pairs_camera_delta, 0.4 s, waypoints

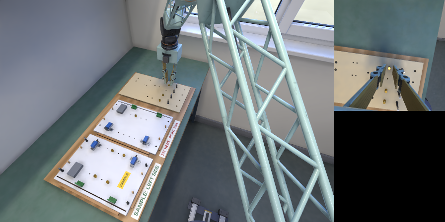R 14 -196 1034, 0 63 78, 93 29 -24, 26. Camera 750, 0 -63 -77

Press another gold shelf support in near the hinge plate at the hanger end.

position x=-1 y=+10 z=+12
